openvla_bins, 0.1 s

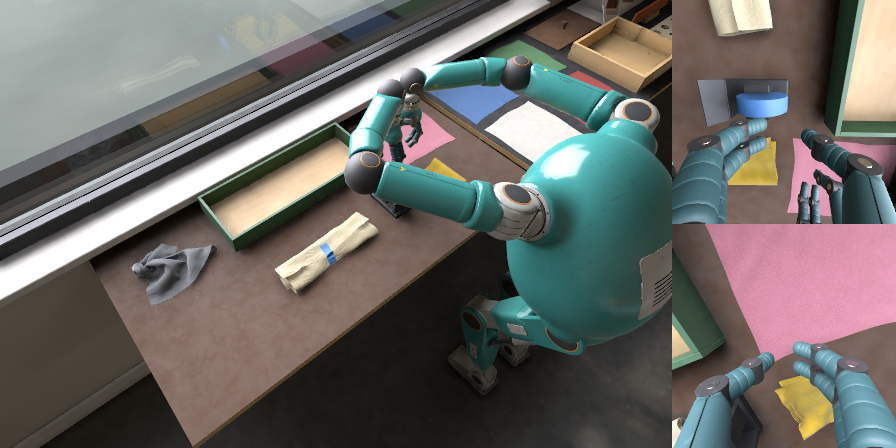R 221 -266 1496, 1 60 80, 94 -28 19, 20, tips 0 -19 146, 12 18 147, -12 18 147. L 151 -195 1372, 3 60 80, -59 -63 50, 37, tips 0 27 145, 12 -26 146, -12 -26 146. Base. Camera 1119, -2 -60 -80

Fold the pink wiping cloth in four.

136 124 130 128 138 138 47 128 128 128 128 128 128 128 128 128 131 125 131 128 128 128 75 128 128 128 128 128 128 128 128 128 128 128 128
